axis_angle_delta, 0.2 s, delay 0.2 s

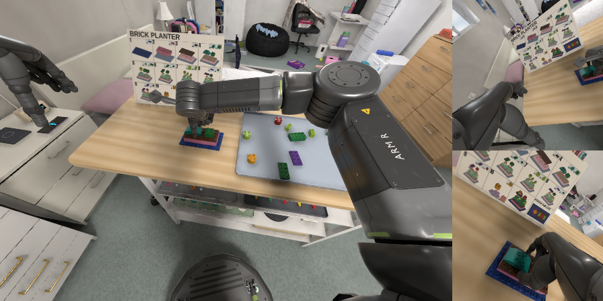R 607 -7 50, 3 10 -99, 93 -36 0, 25, tips 15 19 124, 15 75 125, 7 44 71, -10 40 63, -22 40 57. L 497 261 262, 0 -1 -100, -100 0 0, 96, tips 15 12 123, 21 -106 124, 4 -106 125, -13 -107 122, -28 -104 102. Base. Head -11 40. Camera 167 -15 447, 62 -15 -77, -20 -98 4

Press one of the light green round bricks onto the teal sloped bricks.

right position: -1.0 -3.7 3.3; rotation: -0.25 -0.03 0.97 2.2; gripper: 2.6; thumb: 0.0 0.0 0.0; index: 0.0 0.0 0.0; middle: 0.0 0.0 0.2; ring: 0.0 0.0 0.2; little: 0.0 0.0 0.2
left position: -0.1 0.0 0.0; rotation: 0.41 -0.77 0.49 0.1
base: 0.0 0.0 0.0
head: 0.1 0.0
